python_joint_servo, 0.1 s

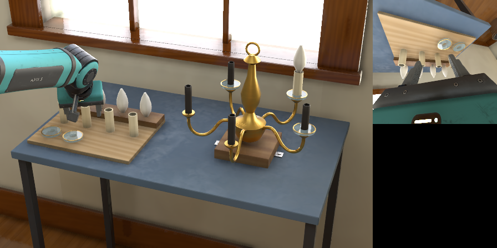R joints 5 -15 126 24 43 -46, 586 20 129, 48 24 -84, -46 89 -1, 68. Base. Camera -699 -711 912, 82 28 -49, 32 -95 -1
arm.servo_j([0.080, -0.266, 2.192, 0.421, 0.757, -0.802])
arm.gripper.move(0.068)
base.move(0.000, 0.000, 0.000)

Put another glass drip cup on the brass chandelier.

arm.servo_j([0.003, -0.218, 2.231, 0.474, 0.685, -0.866])
